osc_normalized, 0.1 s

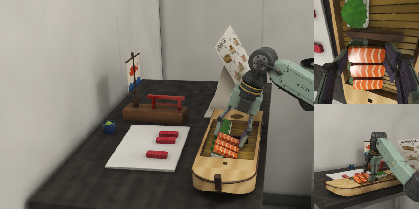R 495 288 79, 36 -1 -93, -93 1 -36, 65. Base. Camera 377 1584 652, 23 -91 -34, -97 -23 -5

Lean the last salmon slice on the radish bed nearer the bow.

[0.000, 0.001, -0.008, 0.000, 0.000, 0.000, -0.08, 0.000, 0.000, 0.000]
